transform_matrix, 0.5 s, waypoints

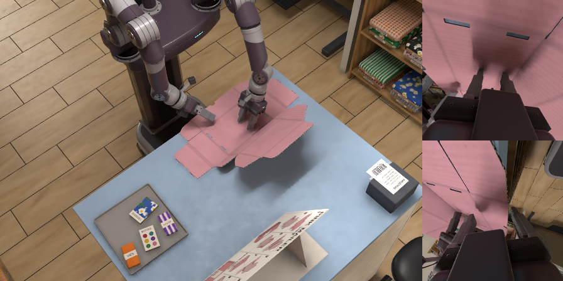R 358 -85 15, 41 52 -75, -86 -4 -50, 80. L 491 5 19, 2 -37 -93, 100 4 0, 40. Base. Camera 1338 -719 1584, -46 31 -83, 63 77 -7
right matrix: 0.290 -0.865 0.409 0.358 -0.853 -0.040 0.521 -0.085 -0.434 -0.500 -0.749 0.015; gripper: 0.080
left matrix: -0.039 0.999 0.019 0.491 0.927 0.043 -0.373 0.005 -0.374 0.003 -0.928 0.019; gripper: 0.040
base: 0.000 0.000 0.000

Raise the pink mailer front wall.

right matrix: 0.297 -0.857 0.422 0.382 -0.853 -0.039 0.520 -0.090 -0.429 -0.514 -0.743 0.057
left matrix: -0.039 0.999 0.021 0.491 0.927 0.044 -0.372 0.006 -0.372 0.004 -0.928 0.009; gripper: 0.041
